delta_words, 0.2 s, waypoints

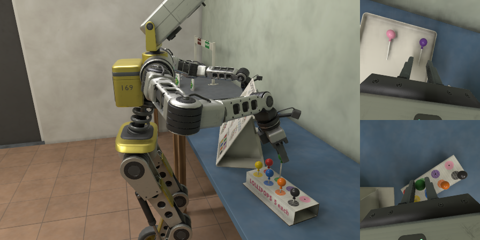R 326 471 859, 42 91 1, 3 0 -100, 25. L 417 539 1555, 46 88 10, 22 0 -98, 34. Base. Camera 610, -1 36 93, 100 2 0

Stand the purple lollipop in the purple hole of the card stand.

R left 1 down 4 close 4 L right 14 down 26 away 1 tipaway 0 close 8 B500500500
